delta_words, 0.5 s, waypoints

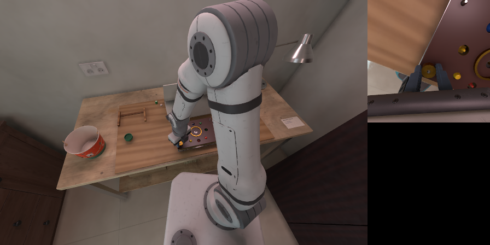R -19 654 336, 0 100 0, 72 0 69, 26. Base. Head 5 54. Camera 1543, 0 81 59, 100 0 0

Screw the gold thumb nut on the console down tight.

R right 0 cw 68 close 26 B500500500 E500500
